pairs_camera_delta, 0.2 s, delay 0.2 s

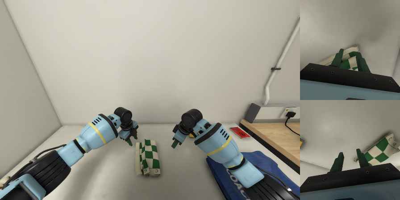R 146 245 571, -20 79 58, -60 37 -71, 40. L -104 251 617, 16 84 52, 51 -52 68, 40. Base. Head 0 25. Camera 1404, 0 -91 -42

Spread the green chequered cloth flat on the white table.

R: position x=+3 y=-9 z=+9 rotation rx=-0.9 ry=-13.4 rz=-8.4 | L: position x=+8 y=+2 z=+6 rotation rx=-5.7 ry=-12.1 rz=-10.5 | base forward=+0 left=+0 turn_left=+0.0 | head pan=+0.0 tilt=+0.1
